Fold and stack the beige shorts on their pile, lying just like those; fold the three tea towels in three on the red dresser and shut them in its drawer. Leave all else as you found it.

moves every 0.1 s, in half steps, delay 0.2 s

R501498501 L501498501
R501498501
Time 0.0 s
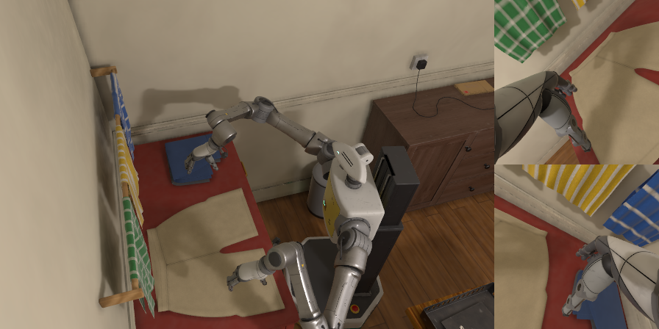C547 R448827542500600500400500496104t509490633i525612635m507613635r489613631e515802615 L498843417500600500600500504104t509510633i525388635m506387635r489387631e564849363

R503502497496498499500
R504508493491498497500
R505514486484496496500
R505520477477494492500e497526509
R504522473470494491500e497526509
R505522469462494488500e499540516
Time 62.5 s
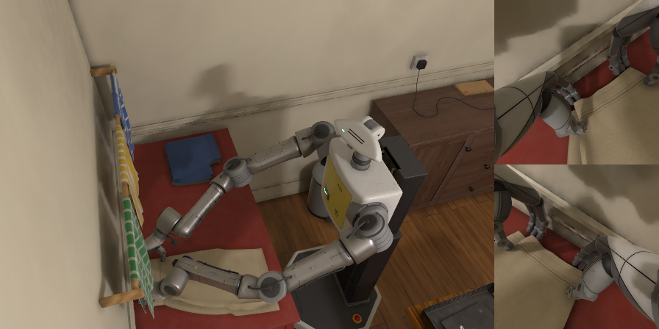C547 R401876454508599486406503466046t513520634i525582635m506582635r488583632e489814527 L407877420502598519600497508047t513481634i525418635m506418635r489417632e520819402

hold
R504498501
hold
hold
hold
R506496503
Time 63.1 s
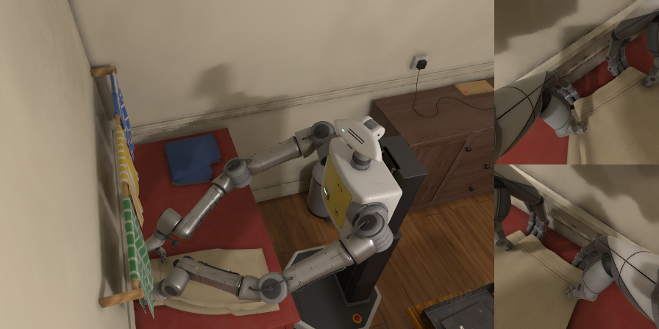C547 R401877454508599486406503466046t513520634i525582635m506582635r488583632e489814527 L408877420502598519600497508047t513481634i525418635m506418635r489417632e521820401

L506496503
R506496503
hold
hold
hold
R506502500 L503500506
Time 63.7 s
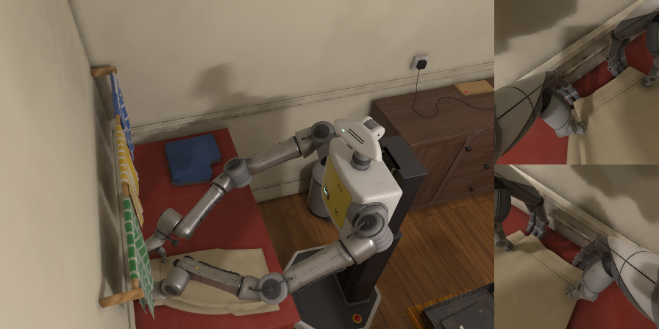C547 R401876454508599486406503466046t514520634i525582635m506582635r488583632e489814527 L408877421502598519600497508047t513481634i525418635m506418635r489417632e521820401

R506508500 L503504508
R506512503 L503508511
R504510504 L503510508
R503504503 L503506506
Rt500499500
Lt500499500
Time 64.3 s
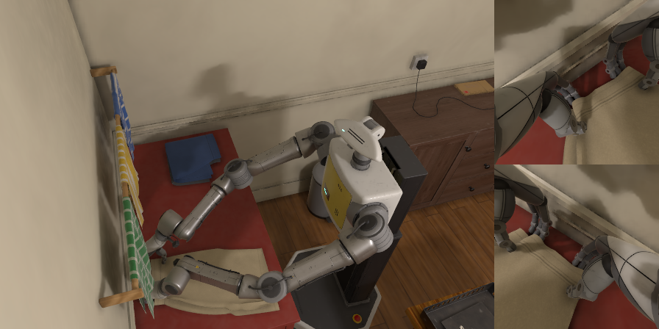C547 R402879454508599486406503466045t514520634i525582635m506582635r488583632e490815526 L408878422502598519600497508047t513481634i525418635m506419635r489418631e520820403

Lm500499501
hold
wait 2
R506502503t500501500i500499500r500496500 L506504503t500497500i500503500m500501500r500502500
R507502504t501511498i500494499m500497499r500493500 L509504503t501488499i499506500m500502500r500505500
R507502504t502524494i499486497m500493498 L509504503t502474494i499514498m500507499
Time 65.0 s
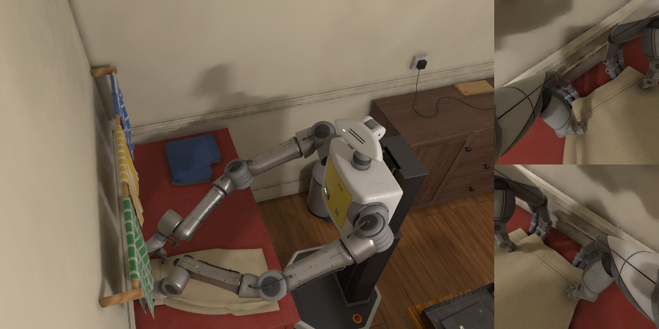C547 R402879454508599487406503466046t514520634i525582635m506582635r488583632e490815525 L408878422502598518600497508047t513481634i525418635m506419635r489418631e520820403

R507500504t504536488i498480495m500489497 L509504503t504462487i498520495m500512497r500505500
R507500504t503534488i498481495m500489498r500497500 L507504501t503465487i499520494m500513497r500505500
Rt501522491i499486496m500490498r500495500 L510502501t501480492i499514496m500511498r500508500
R509498503t499511497i500490498m500492499r500493500 Lt499493499i500508499r500509500
R509498503t499505500i500492499m500494500r500493500 L510502501t498497501i499507499m500504501r500508500
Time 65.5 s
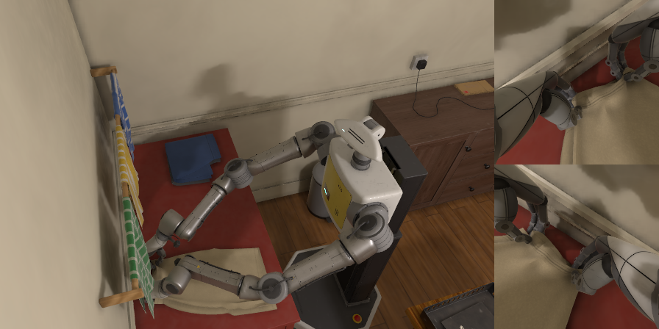C547 R402879455508599486406503466002t519550626i523565632m506571633r489576632e490816528 L408879423501598518600497507001t519450626i524434632m506431632r489424631e521821402

R509498503t498500501i500495499m500496500r500494500 L510502501t498501502i500506499r500507500
R509498503t498498502i500495499m500496500r500494500 L510502501t498503502i500505499r500506500
R507498504t498496503i500496500r500495499 L510500501t498506503i500503500m500501501r500505500
R507498504t498497502 L510500501t498505502
R509498503t499502500i499495499m500495499r500497500 L508500500t498504502
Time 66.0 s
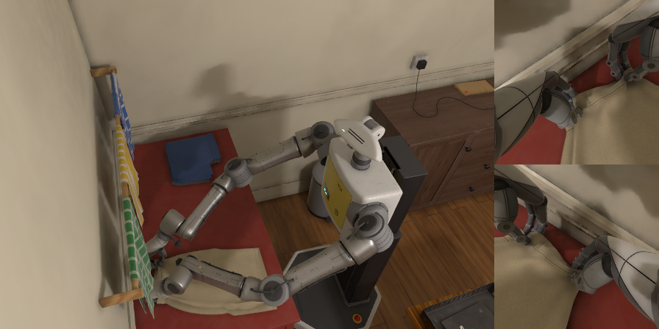C547 R404879455508599486406503466002t519548629i524564634m507568635r489566632e490817530 L410879423501598519600497508001t518452630i524436634m506435633r489435631e522822400

R509498503t499506498i499494498m500494499r500497500 L508500500t499501501i500503500m500502500r500502500
R507500504t500510496i499492497m500494498 L508500500t500494498i499506498m500503499
R507500504t501514494i499490496m499492497 L508500500t500489495i499509497m500505498
R507498501t502522489i498485493m499489495 L508500500t501482492i498513495m500507497r500502500
R507498501t502524488i498484493r500499500 L508500500t502478490i498515494m500508497
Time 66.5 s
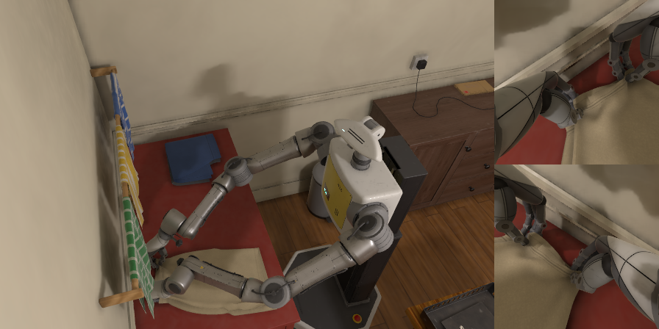C547 R405879455508599486406503466002t518547630i524562634m507567635r489562632e490817531 L411879423502598519600497508001t518454631i524438634m506437634r489438631e523823399

R507500504t502524488i498483493r500498500 Lt502475487i498517493m499508497
R507500504t502524487m500488495 L506500500t503474486i498519492m499508497r500501500
Rt502524487i497482492 L506500500t502475487r500502500
Rt502524487i496481492r500498499 Lt502476488i497518493
Rt502523488 Lt502478489i497518493
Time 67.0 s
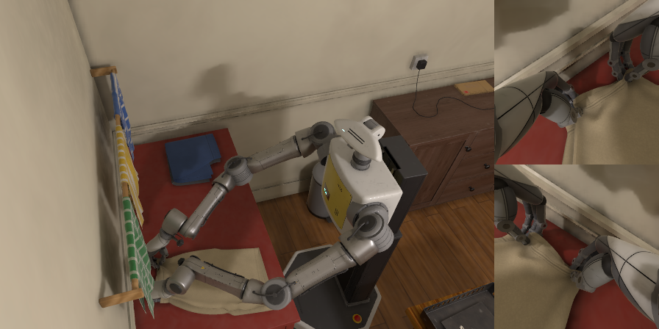C547 R406879455508599486406503466000t519549630i526562634m506566635r489561632e490818533 L412879423502598519600497508000t518452631i525437634m506440633r489440631e524824398

Rt502524488m500487495 Lt502476488i497520493m500508497
Rt502524488 Lt503474486i498521492m500509497r500501500
Rt502524487i496480491r500498500 Lt503473485i498522491m500509496
Rt502524487 Lt503471485m500509496r500502500
R503500500t502524487i496479491m499486494 Lt503472484i496522490
Rt502524487 Lt503472485i493521491m499510496r500502500
Rt502524487 Lt503472485m499511495
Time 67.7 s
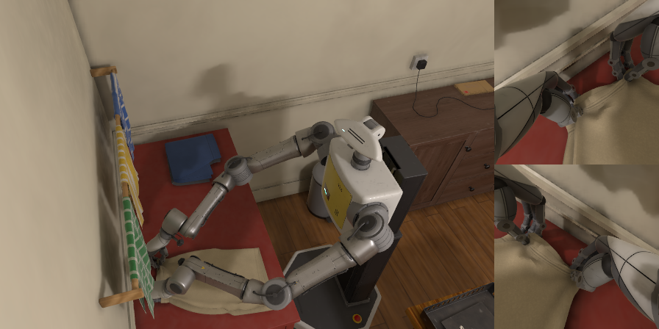C547 R406879456508599486406503466000t519550630i526563635m507566636r488559632e490818533 L412879423502598519600497508000t519451631i528439635m506441634r489442631e524824398

Rt502524487 Lt503472485
Rt502524487 Lt503472485i495523490r500502500
Rt502524487 Lt503472484m500511495
Rt502524487 Lt503472484i496525489
Rt502524487r500498500 Lt503472484
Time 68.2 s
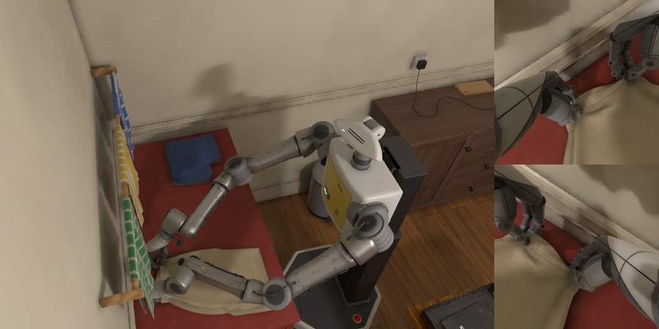C547 R405879456508599486406503466000t519551630i528563635m507565636r488559631e490818533 L412879423502598519600497508000t519450631i525437636m506441635r489444632e524824398

R504500501t502524487 Lt503472484
R506496503t502524487 L506498500t503472484
R507492501t502524487m499486494 L509492503t503472484
R513484501t502524487i494479491 L511484503t503472484
R516474501t502524487 L517474502t503474486i495523490
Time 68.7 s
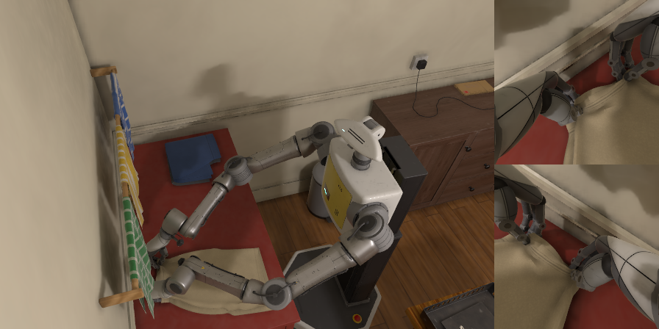C547 R406878456508599486406503466000t519551630i528563635m507565636r488558632e490818533 L412878423502598519600497508000t519450631i526437636m507441635r489445632e524824398

R520468502t502524487 L521468504t501481492i496518493m499508497
R523464502t502524487i493477490 L523466505t500489496i497514495m499506498
R526466505t502524487 L523466505t500489496r500501500
R526466505t502523487m499488494r500499500 L526466505t500489496
R527468507t502523487i500474489 L527468507t501487494
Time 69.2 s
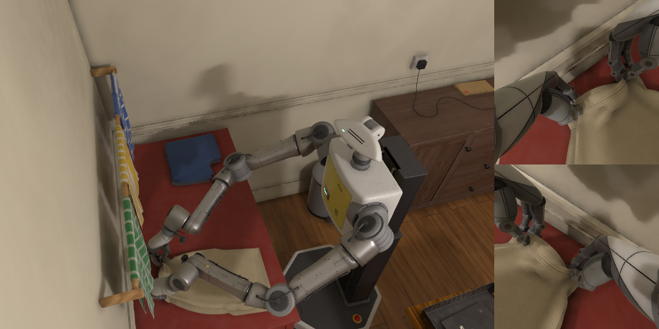C547 R409872456508599486406503466000t519552629i526564636m507562636r488558632e489817539 L416872424501598519600497508000t519451632i526437636m506441635r489445632e527825392

R528470505t502523487e495488520 L528470505t501487494
R527474507t502523488 L526472505t501483492i497517493m500507496
R524478507t502523487r500499500 L523476505t501487495i497515495m500506497
R517484505t502523487i490479491m500489495 L517484505t501488495i497514495m500505497
R511490503t502523487r500498500 L513490504t501489495i496513495
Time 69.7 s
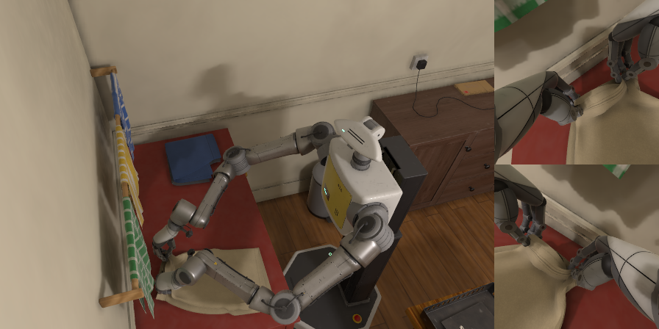C547 R416864457507599486406502466000t519554629i531561635m506560635r488557632e488816547 L422865425501598519600497508000t518451632i526438636m506442635r489446632e531825386

Rt502523487i489480491 Lt501488495
Rt502524487 Lt501488495
R503498503t502524486m500488494r500499499 Lt501488495
Rt502524486 Lt501488495
Rt502524486r500499500 Lt501488495
Rt502524486r500499500 Lt501488495
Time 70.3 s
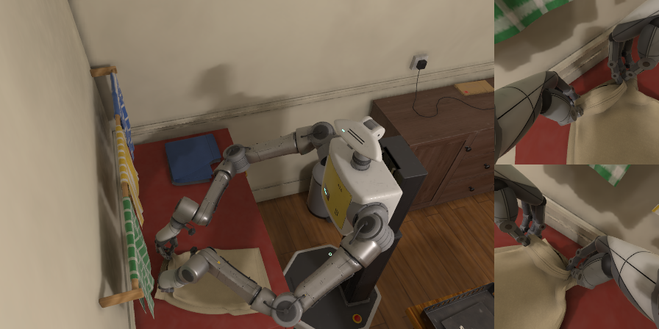C547 R418862458508599486406503466000t520554630i533559635m506560635r488555631e488815548 L425862425502598519600497508000t518452632i525438636m506442635r489446632e532826385

R501498501t502524486 Lt501488495
R500498500t502524486 L500498500t501488495
Rt502524486 Lt501488495
Rt502524486 Lt501488495
Rt502524486 Lt501488495
Rt502524486 Lt501488495
Rt502524486 L501500501t501488495
Rt502524486 L497502500t501488495
Rt502524486 L490508499t501488495
Rt502524486 L483516498t501488495
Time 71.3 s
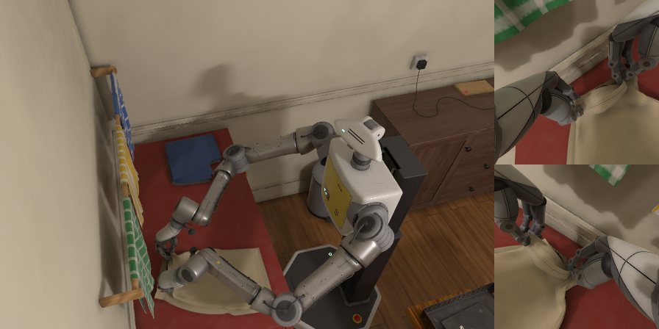C547 R418862458508599486406503466000t520554630i533559635m506560635r488554632e488815548 L424863425502598519600497508000t518452632i525438636m506442635r489446632e531825385

Rt502524486 L477520498t501488495
Rt502524486 L474520498t501486495i498514495
Rt502524486 L474520498t501482493i497516494m500507497
Rt502524486 L476522499t502479490i496518492m500508496
Rt502524486 L480516500t503475487i495521491m500509495r500501500
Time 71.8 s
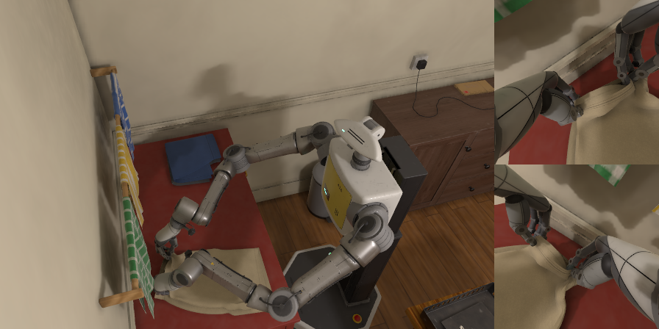C547 R418862458508599486406503466000t520554630i533559635m506560635r488554632e488815548 L419867425502598519600496507000t518452632i526438636m506442635r489446632e528825390

Rt502524486 L487510499t503472485i496523490m499511495
Rt502524486 L493506499t502475487i497521491m499509495r499500500
Rt502524486m500487494 L496502499t500490495i501513495m500502498r499494500
Rt502524486 L497500497t499504500i504507498m501496500r500492500
Rt502524486 L497498497t498513502i503498499m501491501r500489500
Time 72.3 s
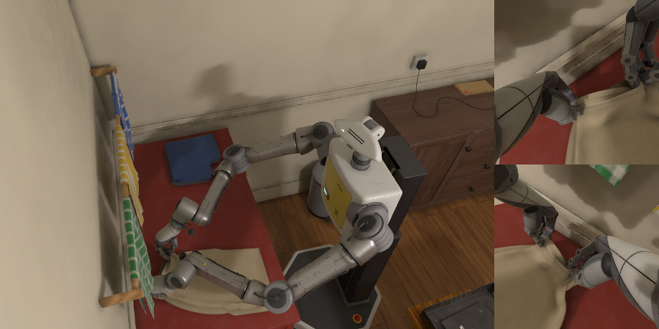C547 R418863457508599486406503466000t520554630i533560635m506561635r488554632e488815548 L414872425502598519600496507000t518452633i519437636m505444635r489447632e525823395

Rt502524486 L496496499t498510502i502501499m501494501r500495500
Rt502524486i488480491 L494496500t498511502i502495500m500493501r500494500
Rt502524486 L493494502t499504501i501498500m500498500r500498500
Rt502524486 L493494502t499505500i500494500m500495500r500495500
Rt502524486r500499500 L492494500t500500499i500498500m500499500r500498500
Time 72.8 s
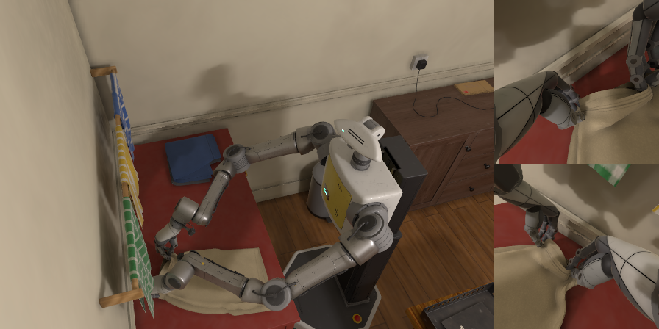C547 R418862458508599486406503466000t520554630i533559635m506561636r488554632e488815548 L412872424502598519600497507011t516463634i525437635m507436635r488436632e523822397

Rt502525486 L490496502t500503499i500495500m500496500r500495500
Rt502525486 L490494502t500501500i500499500m500499500r500498500
Rt502525486 L490494502t499504500i500495500m500495500r500495500
Rt502525486 L489496500i500498500m500497500r500498500
Rt502525485 L489498503t499505500i500494500m500495500r500495500
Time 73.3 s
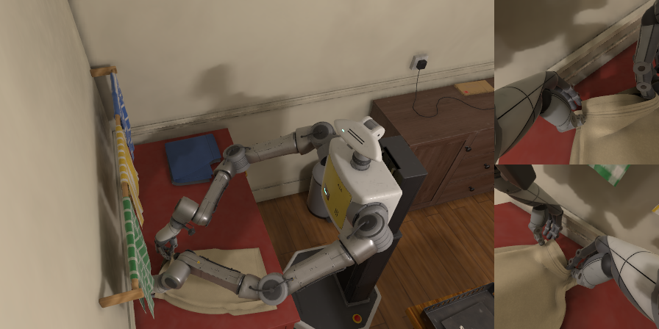C547 R418862458508599486406503466000t520554630i533559635m506561636r488554632e488815548 L408871424502598519600497508021t516468634i525431635m507431635r488430632e521820401

Rt502525485i488479490m500486493 L490500502t500502500i500498500m500499500r500498500
Rt502525485 L490502502t499504500i500495500m500496500r500495500
Rt502525485 L493502502t499506500i500494500m500493500r500494500
Rt502524485i491477489 L499504501t498510500i500491500m500490500r500491500
Rt502524485 L501504501t498510500i500491500m500490500r500491500
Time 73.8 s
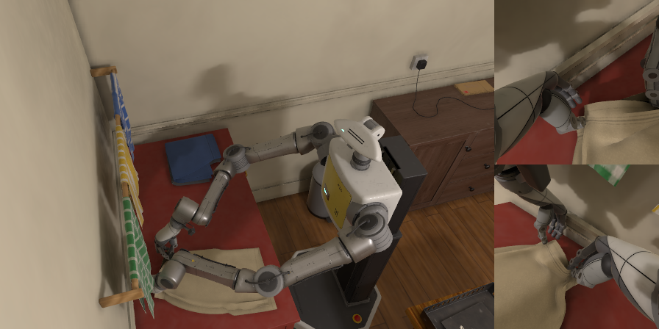C547 R418862458508599486406503466000t520555630i530561636m507561636r488554632e488815548 L404872425502598519600496507030t515472634i525426635m507426635r488425632e517816407

Rt502524485
Rt502524485i492476489
Rt502524485
Rt502524485r500499500
Rt502524485
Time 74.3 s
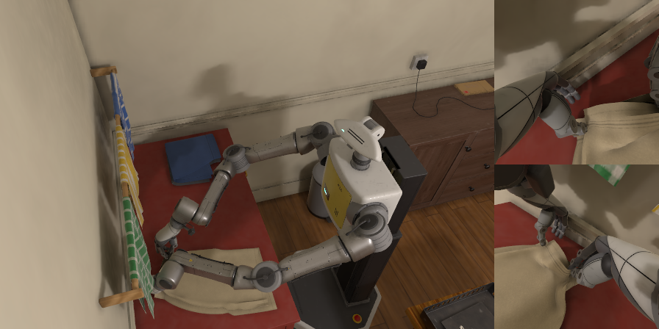C547 R418862458508599486406503466000t520555630i528562636m507561636r488554632e488815548 L403873425502598519600497508054t513484634i525415635m507414635r488414632e516815409

Rt502525485
Rt502525485 L509496503
Rt502525485
Rt502525485
Rt502525485
Rt502525485
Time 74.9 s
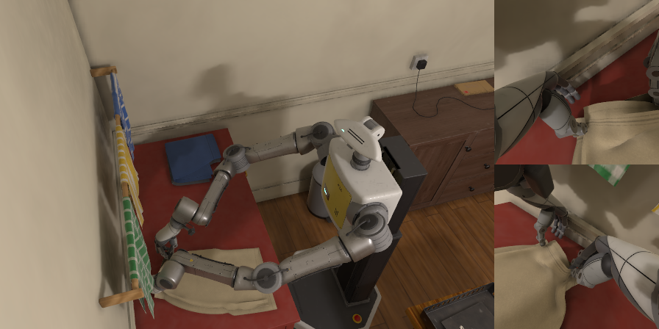C547 R418862458508599486406503466000t520555630i527563637m507561636r488553632e488815548 L403873425502598519600497508054t513484634i525415635m507414635r488414632e517816408

Rt502525485
Rt502525485 L504498504
Rt502525485 L504500507501502499500
Rt502525485 L506502514501504496500
Rt502525485 L505502518500506494500
Rt502525485 L506504523500508494500
Rt502525485 L508504524500508494500
Rt502525485 L512506520
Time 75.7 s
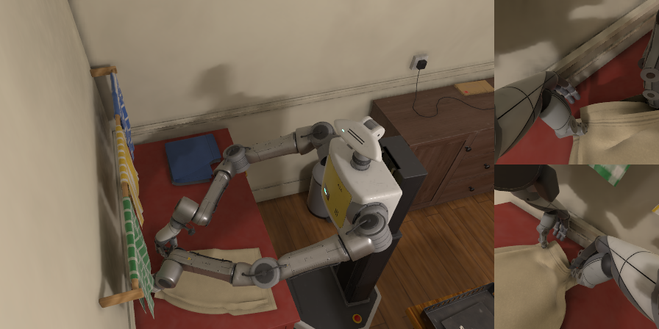C547 R418862458508599486406503466000t520555630i527563637m507561636r488553632e488815548 L403874427505598519600494505054t513484634i525415635m507414635r488414632e514813413

Rt502525485 L515500519499504499500e491486527
Rt502525485 L516502518500506497500e492474517
Rt502525485 L516502512500504497500e490468504
Rt502525485 L520504502498502496500e501488476
Rt502525485 L524502504e508506457
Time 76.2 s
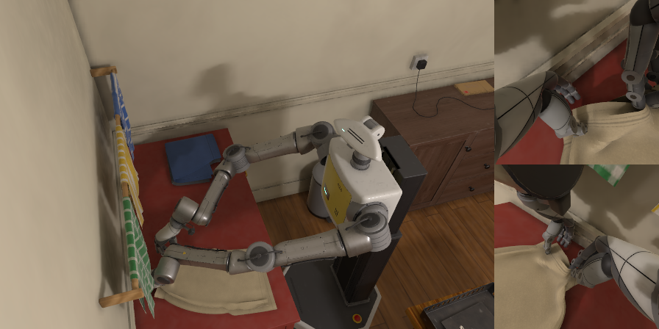C547 R418862458508599486406503466000t520555630i527563637m507561636r488553632e488815548 L403876433510598519600490498054t513484634i525415635m507414635r488414632e511806423

Rt502525485 L524500504e508514460
Rt502525485 L521496501e505510474
Rt502525485 Le501506493
Rt502525485
Rt502525485
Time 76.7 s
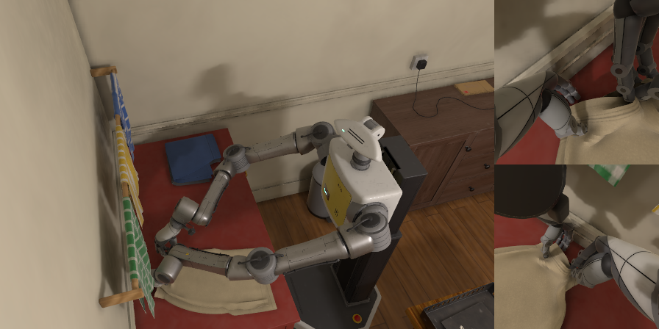C547 R418862458508599486406503466000t520555630i527563637m507561636r488553632e488815548 L406878434512598518599488498054t513484634i525415635m507414635r488414632e512806413

Rt502525485 L509496503
Rt502525485
Rt502525485
Rt502525485
Rt502525485
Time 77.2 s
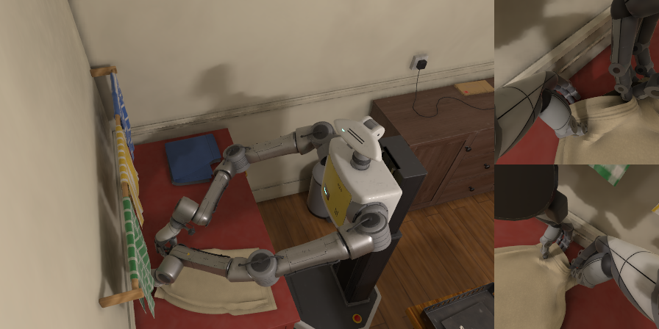C547 R418862458508599486406503466000t520555630i527563637m507561636r488553632e488815548 L407878434512598519599488498054t513484634i525415635m507414635r488414632e512806412

Rt502525485
Rt502525485 L510496501m499501500
Rt502525485
Rt502525485
Rt502525485
Rt502525485 Lt500499500m501500500r500501500
Rt502525485 L508496500t500498500i500501500r500503500
Rt502525485 L511496500t501492499i499504500m500502500r500506500
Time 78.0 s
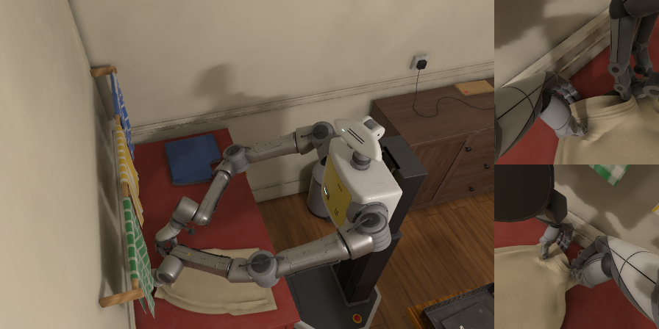C547 R418862458508599486406503466000t520555630i527563637m507561636r488553632e488815548 L407878434512598519599488498054t513484634i525415635m506415635r488414632e513806411

Rt502525485 L511498500t501482497i499510499m500505499
Rt502525485 L511498500t503469492i499518497m500510498r500504500
Rt502525485 L513496501t500502501i500501500m500502500
Rt502525485 L513496501t498509502i501497501
Rt502525485 L511498500t498503502i500501501m500501501r500504500
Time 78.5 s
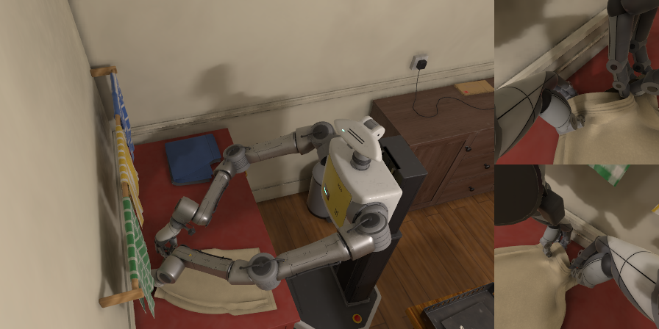C547 R418862458508599486406503466000t520555630i527563637m507561636r488553632e488815548 L408878434512598519599488498021t517462630i524428634m507422634r488420632e513806409

Rt502525485 L511498500t501483496i499511498m500506499r500506500
Rt502525485 L511498500t503470490i498518495m500510497
Rt502525485 L510498501t503470488i498518494m500511497r500505500
Rt502525485 L510498501t501479491i499513496m500509498r500505500
Rt502525485 L510498501t500486494
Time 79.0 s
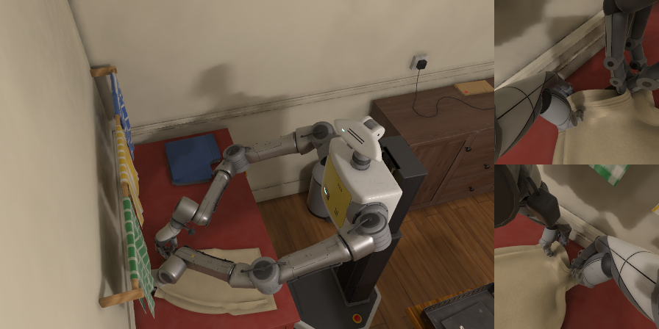C547 R418862458508599486406503466000t520555630i527563637m507561636r488553632e488815548 L409878434512598519599488498006t518454629i523436632m506428633r488426632e514807405

Rt502525485 L510498501t501483492i499515495m500505499r500505500
Rt502525485 L508498500t500485493i499515495r500504500
Rt502525485 L510498498t501481491i498517494m500506499r500504500
Rt502525485 L511498500t501482491i498517494r500503500
Rt502525485 L510498501t501480490i498519493m499507498r500503500
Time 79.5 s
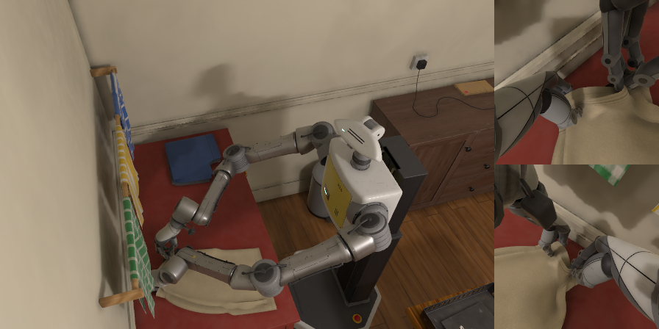C547 R418862458508599486406503466000t520555630i527563637m507561636r488553632e488815548 L411878434512598519599488498001t519451629i524435634m507434633r488433632e515807403

Rt502525485 L510498501t502478489i498520493
Rt502525485 L510498501t502478489i498520492m500507498r500503499
Rt502525485 L508500500t502477489i498521492m500507498
Rt502525485 Lt502477488m500508498r500503500
Rt502525485 Lt502476487i498522491r500502500
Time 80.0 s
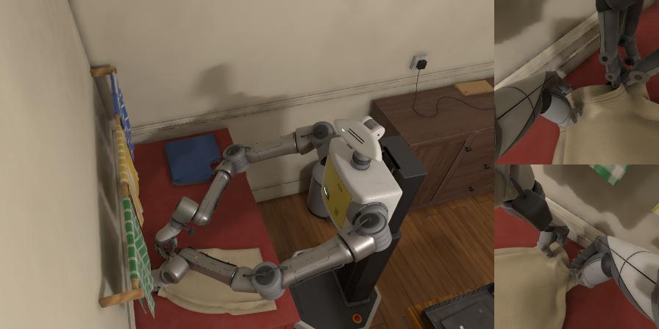C547 R418862458508599486406503466000t520555630i527563637m507561636r488553632e488815548 L412878434512598518599488498000t519451630i524435635m506435633r488437631e516807401

Rt502525485 Lt502476487i497523491m500509497r500502500
Rt502525485 L507500501t502476487r500502500
Rt502525485 Lt502475487
Rt502525485 Lt502475486m500509496
Rt502525485 Lt502475486i495523490r500501500
Rt502525485 Lt502475486
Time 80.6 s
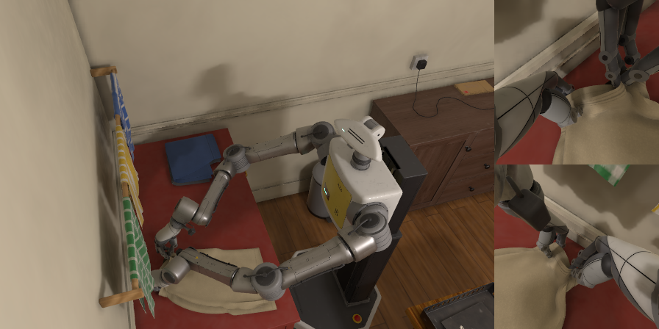C547 R418862458508599486406503466000t520555630i527563637m507561636r488553632e488815548 L412878434512598518599488498000t519451630i526436636m506436634r489440632e516807400

Rt502525485 Lt502475486r500501500
Rt502525485 Lt502475487
Rt502525485 Lt502475487
Rt502525485 Lt502475486
Rt502525485 Lt502475486m500508497
Rt502525485 Lt502475486i500525489r500501500
Rt502525485 Lt502475486
Rt502525485 Lt502475486i498525489
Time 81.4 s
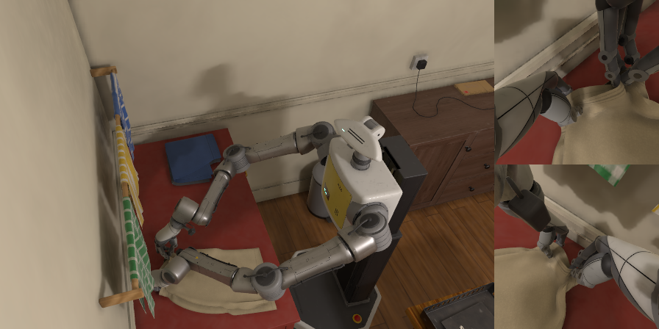C547 R418862458508599486406503466000t520555630i527563637m507561636r488553632e488815548 L412878434512598519599488497000t519449630i522434636m506438633r489441632e516807400

Rt502525485 L504500501t502475486i493522490r500501500
Rt502525485 Lt502475486i492521491m499510496
Rt502525485 L507498501t502475486
Rt502525485 L510494501t503475486
Rt502525485 L514486503500498503500t503474486i493522490r500501499
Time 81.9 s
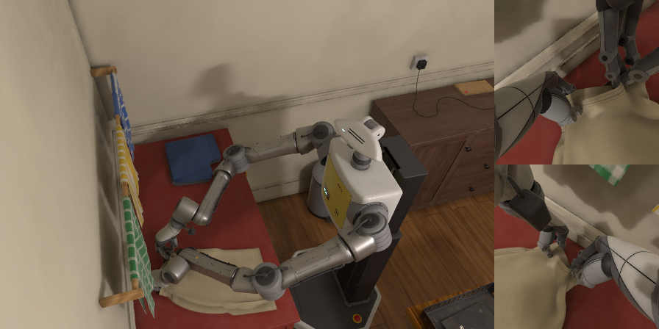C547 R418862458508599486406503466000t520555630i527563637m507561636r488553632e488815548 L412878434512598519599488498000t519449630i529438635m506437634r489441632e516807400

Rt502525485 L520476502500496508500t503474486
Rt502525485 L524468501500494508500t503474486i494523490r500501500e517492456
Rt502525485 L527466501502492507500t503474486i496526489m500510496r500501500e513488460
Rt502525485 L527464501500494506500t503474486
Rt502525485 L527466501500494503500t503474485i496527488r500501500
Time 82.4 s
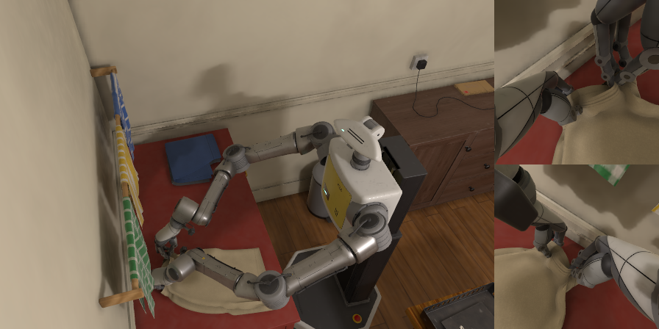C547 R418862458508599486406503466000t520555630i527563637m507561636r488553632e488815548 L415874434507598519600493500000t519448630i525435637m505438634r489442631e519807392

Rt502525485 L525468499501494501500t503474485i497528488r500501500
Rt502525485 L524472498501496501500t503474485m501510495r500501500
Rt502525485 L520476497500496500500t503473485r500501500
Rt502525485 L514482497t503473485m500511495
Rt502525485 L508490500t503473485
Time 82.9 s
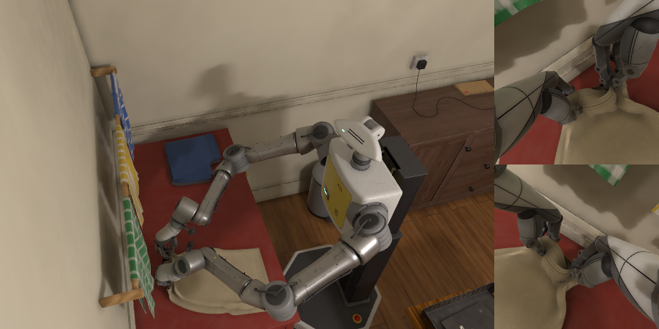C547 R418862458508599486406503466000t520555630i527563637m507561636r488553632e488815548 L421866434502598519600497506000t519448631i528436636m506438635r489444631e524804382

Rt502525485 L504496501500500500500t503473485r500501500
Rt502525485 Lt503473485
Rt502525485 Lt503473485
Rt502525485 Lt503473484
Rt502525485 Lt503473484
Rt502525485 Lt503473484
Rt502525485 L499498501t503473484
Rt502525485 Lt503473484
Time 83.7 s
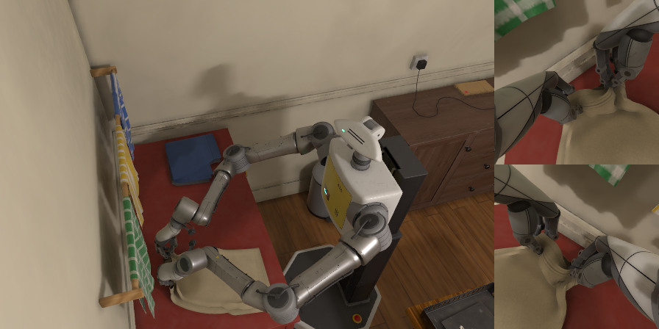C547 R418862458508599486406503466000t520555630i527563637m507561636r488553632e488815548 L423864433502598519600497508000t519448631i528436637m506438635r489445631e525803380

Rt502525485 Lt503473484
Rt502525485 Lt503473484
Rt502525485 Lt503473484
Rt502525485 Lt503473484
R501500501t501519489i494478490m499489494r500501500 L501498501t503473484
R497502500t499506498i496485495m499492497r500503500 Lt503473484
R494502500t497488503i499496498m500500499r500508500 Lt503473484
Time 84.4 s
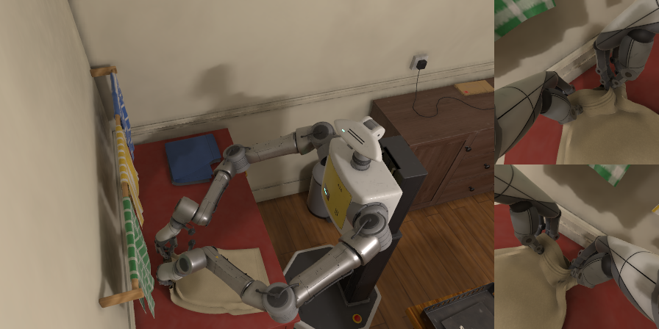C547 R418862458508599486406503466000t520555630i527563637m507561636r488553632e488815548 L422864433502598519600497508000t519448631i528436637m506438635r489445631e524803381

R492502500t497486504i502495498m501499499r500506500 Lt503473484
R490500502t497482504i500496497m501503499r500507500 Lt503473484
R490498502t498488503i500497498m501501499r500502500 Lt503473484
R492494503t499492501i500502499m500505500r500504500 Lt503473484
R492490503t500500499i500502500m500502500r500502500 Lt503473484
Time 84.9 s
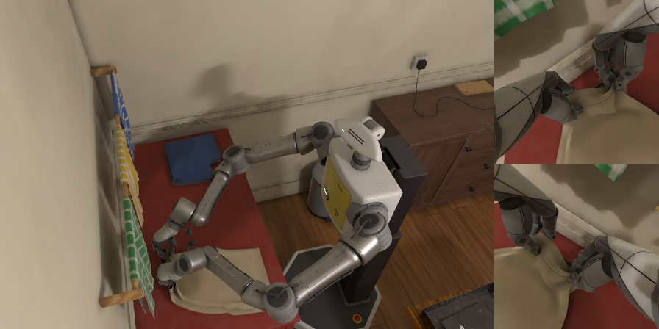C547 R415863458508599486406503466006t517539634i525561635m507561635r488562632e488815547 L422864434502598519600496508000t519448631i528436637m506438635r489445631e524803381

R492486503t500499499i500506501m500504500r500505500 Lt503473484
R492484503t500501499i500503501m500501500r500502500 Lt503473484
R490482504t499497500i500505501m500504500r500504500 Lt503473484
R487482507t500499500i500502500m500501500r500501500 Lt503473484
R486484506t499496500i500505500m500504500r500505500 Lt503473484
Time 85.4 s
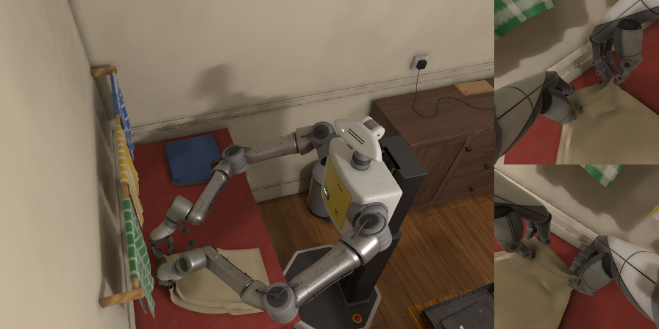C547 R412861458508599486406503466014t516535634i525566635m507566635r488566632e487813546 L422864434502598519600497508000t519448631i528436637m506438635r489445631e524803381

R485488505t500499500i500501500m500501500r500501500 Lt503473484
R485496505t499496500i500504500m500504500r500504500 Lt503473484
R485502505t500499500i500501500m500501500r500501500 Lt503473484
R487506505t499496500i500504500m500504500r500504500 Lt503473484
R490506504t499493500i500506500m500507500r500507499 Lt503473484
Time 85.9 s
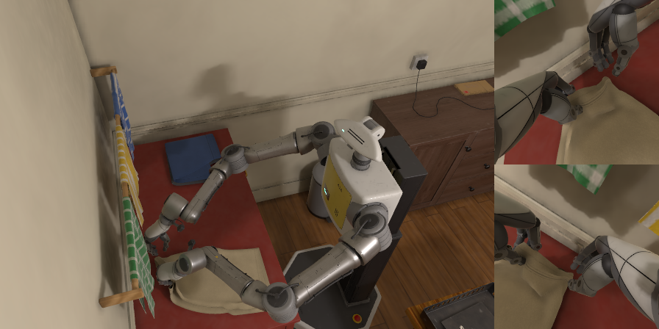C547 R408859459508599486406503466023t515531634i525570635m507570635r488570632e486810544 L422864434502598519600497508000t519448631i528436637m506438635r489445631e524803381

R494504503t498490500i500509500m500510500r500510499 Lt503473484
Rt498489500i500511500m500511500r500511500 Lt503473484
R503498500t498489500i500511500m500511500r500511500 Lt503473484
Ri500508500 Lt503473484
Lt503473484
